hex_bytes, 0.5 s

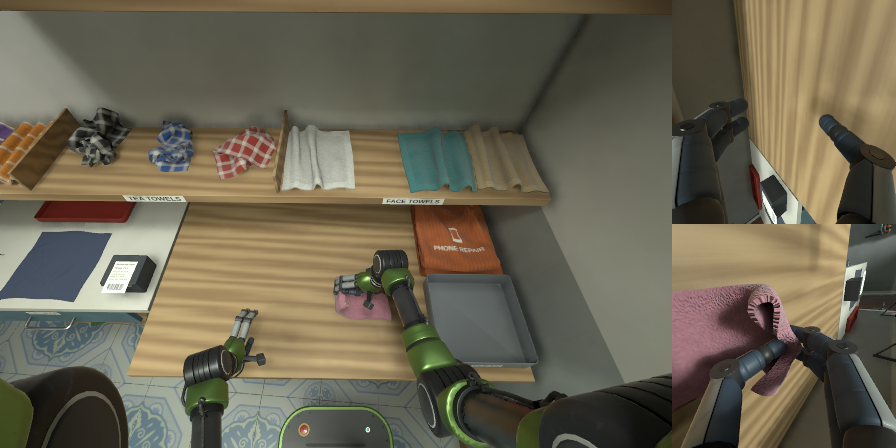R 13 917 396, -78 62 6, -62 -78 5, 0, tips 0 -5 141, 12 10 146, -12 9 146. L -241 876 265, 12 58 80, -9 81 -58, 78, tips 0 49 145, 12 -47 146, -12 -47 146. Base. Head 0 54. Camera 1013, 0 81 58, 100 0 0

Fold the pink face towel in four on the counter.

7F698FC36800800800FFF8008008008008008008008008007FC8018018008008005FB800800800800800800800800800800800800800800
